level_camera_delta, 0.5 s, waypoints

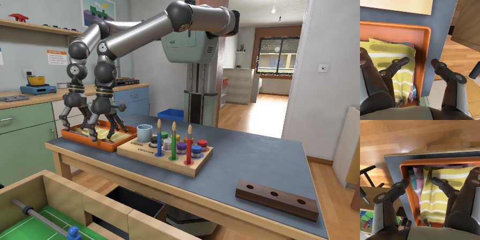R -445 272 775, -8 98 -16, 46 18 87, 47, tips 0 -33 145, 23 101 131, 0 32 147, -23 98 133. L -285 269 666, -8 98 -16, -44 -18 -88, 47, tips 0 33 145, 23 -103 129, 0 -31 147, -23 -103 129. Base. Camera 318, 1 29 96, 100 -2 0

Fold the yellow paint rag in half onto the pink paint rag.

R493500487500500500501t500500500i500502498m500500500r500504496 L495501491500500500501t500500500i500500500m500500500r500500500 B500500500
